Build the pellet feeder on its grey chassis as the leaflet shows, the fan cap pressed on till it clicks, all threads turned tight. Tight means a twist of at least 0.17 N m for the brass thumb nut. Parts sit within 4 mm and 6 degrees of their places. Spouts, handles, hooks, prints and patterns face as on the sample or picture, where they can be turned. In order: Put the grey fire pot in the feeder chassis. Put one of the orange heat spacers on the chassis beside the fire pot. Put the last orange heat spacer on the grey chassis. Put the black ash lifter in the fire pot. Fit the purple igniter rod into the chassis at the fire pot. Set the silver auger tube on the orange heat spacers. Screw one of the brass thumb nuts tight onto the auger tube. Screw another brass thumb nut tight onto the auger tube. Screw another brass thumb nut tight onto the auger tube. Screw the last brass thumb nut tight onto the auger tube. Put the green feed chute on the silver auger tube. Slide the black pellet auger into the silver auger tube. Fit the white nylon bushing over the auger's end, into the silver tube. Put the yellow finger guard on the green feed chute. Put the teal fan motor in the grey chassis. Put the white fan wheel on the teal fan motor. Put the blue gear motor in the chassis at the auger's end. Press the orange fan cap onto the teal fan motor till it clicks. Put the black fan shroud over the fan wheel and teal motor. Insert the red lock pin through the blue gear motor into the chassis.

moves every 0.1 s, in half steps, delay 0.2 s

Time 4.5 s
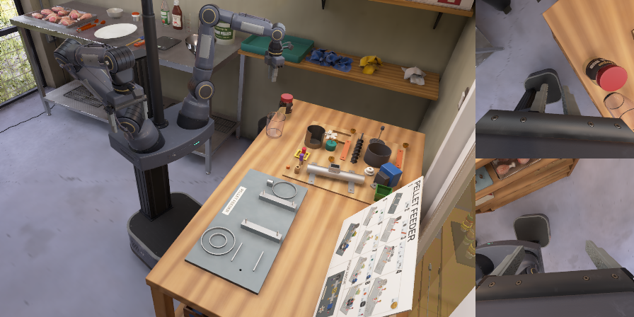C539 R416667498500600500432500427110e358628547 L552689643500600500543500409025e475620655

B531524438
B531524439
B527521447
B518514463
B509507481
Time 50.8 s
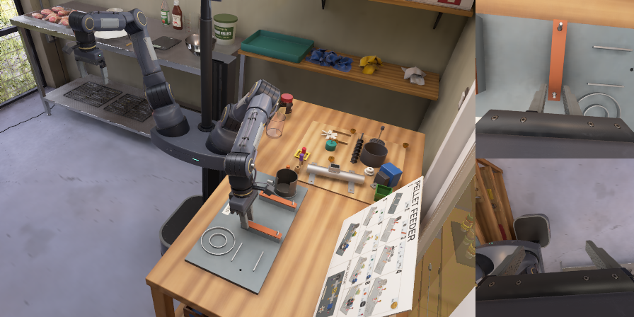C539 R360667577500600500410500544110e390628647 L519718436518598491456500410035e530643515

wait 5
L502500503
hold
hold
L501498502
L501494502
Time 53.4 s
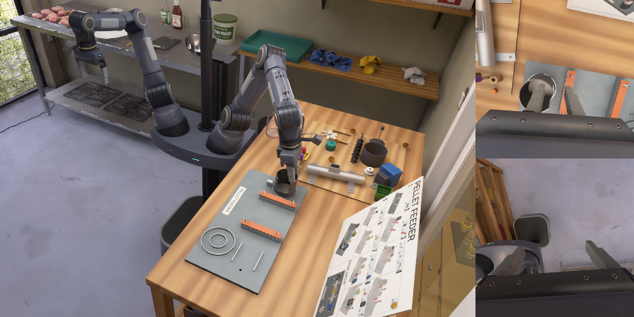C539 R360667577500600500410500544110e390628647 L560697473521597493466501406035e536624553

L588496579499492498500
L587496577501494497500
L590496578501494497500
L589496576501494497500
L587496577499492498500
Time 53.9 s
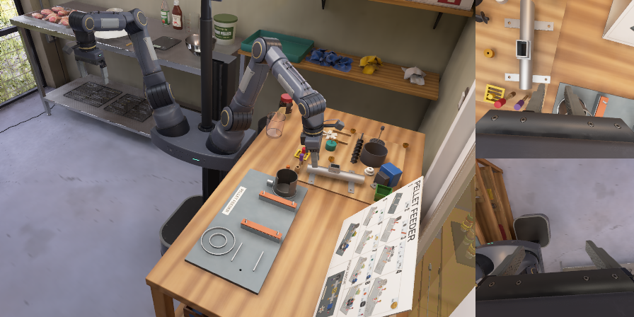C539 R360667577500600500410500544110e390628647 L583696493523597494471501404035e533621563

L589498576499492498500
L586498576501494497500
L590498578501494497500
L587496577499494498500
L590496578499494498500
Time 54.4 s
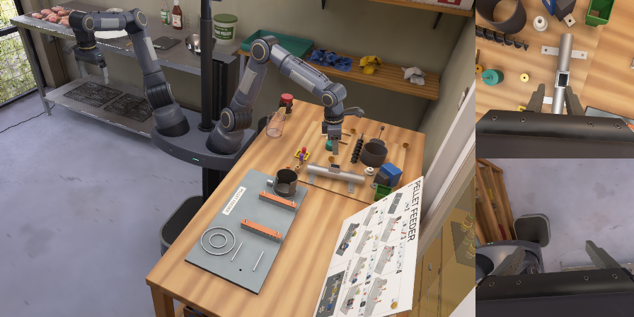C539 R361667578500600500410500544110e390628647 L605695513525597495477501403035e532621564

L586496576501494497500
L586498576500494496500
L590498578500494496500e549526468
L589498576499494498500
L588498579499492498500
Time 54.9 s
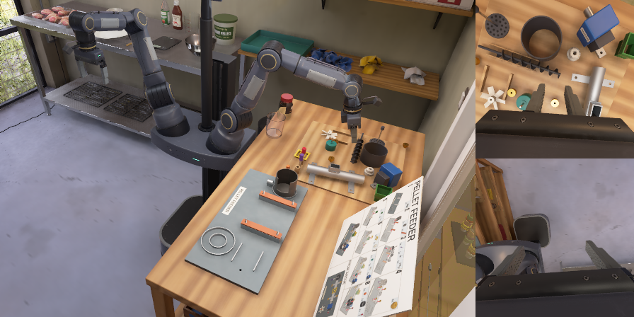C539 R361667578500600500410500544110e390628647 L628695532527596496482501402035e538625555

L588498579498494497500
L587496577500494496500
L588496579500494496500
L587498577499494498500
L582502573499494498500
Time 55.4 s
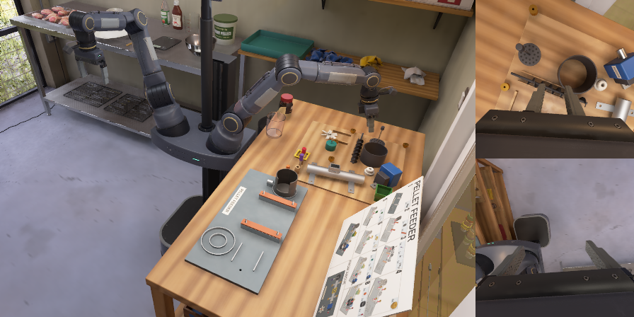C539 R361667578500600500410500544110e390628647 L650694552529596497488500401035e556635550

L559516552
L531526526499498498500
L509520509
L501506502501498497500
L498498501
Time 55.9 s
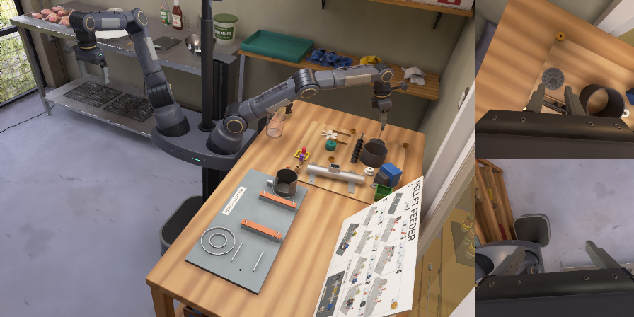C539 R361667578500600500410500544110e390628647 L668697567530596497492500400035e573650557

hold
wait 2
R498500501 L497498499
L496498497
hold
hold
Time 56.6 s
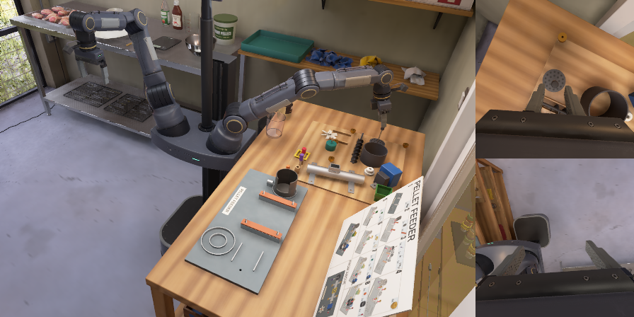C539 R361667578500600500410500544110e390628647 L668698567531595498492500400035e573650556

hold
L501512502
L505524502
L508532502
L507526501
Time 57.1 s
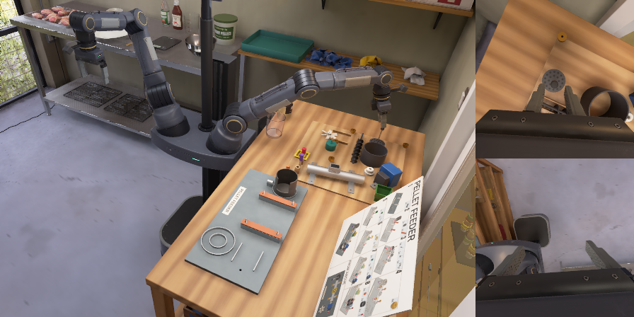C539 R361667578500600500410500544110e390628647 L668700567531595498493500400035e573650556

L503516501
hold
hold
hold
hold
L498498501499500498465
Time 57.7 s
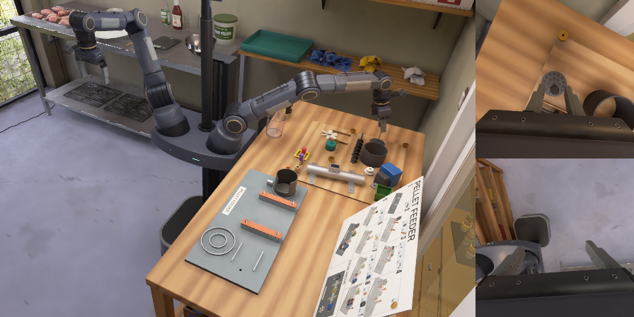C539 R361667578500600500410500544110e390628647 L670705567531595498492500400035e575652556

hold
hold
hold
hold
hold
L498494501
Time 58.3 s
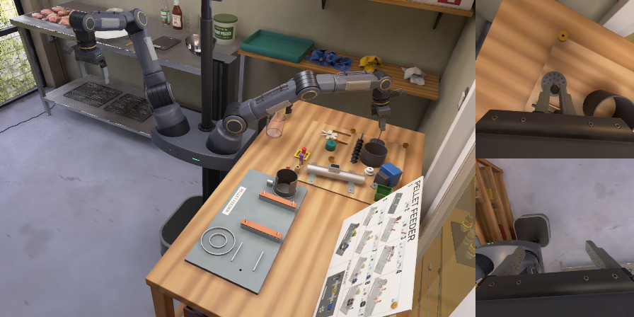C539 R361667578500600500410500544110e390628647 L670705567531595497492500400015e574651556

L495478498501502502500
L489458492501506502500
L470438480502514503500
L451428466504522503500
L431428451505530504500
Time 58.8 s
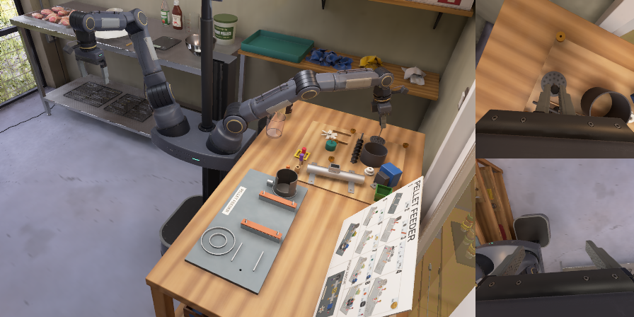C539 R361667578500600500410500544110e390628647 L668699566530595497489500401014e574651556

L420436444506536506500
L413458439505540509500
L408476435505544509500
L404488432504546507500
L404492432504546507500
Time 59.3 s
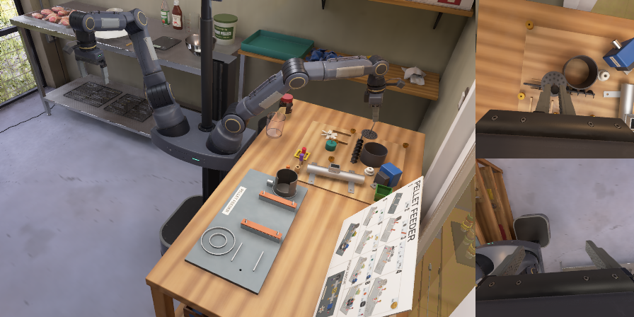C539 R361667578500600500410500544110e390628647 L650685553524597493461503408014e560638553

L404494430501546506500
L404494432501546506500
L405492434501546506500
L407492433500544504500
L404494432498546505500
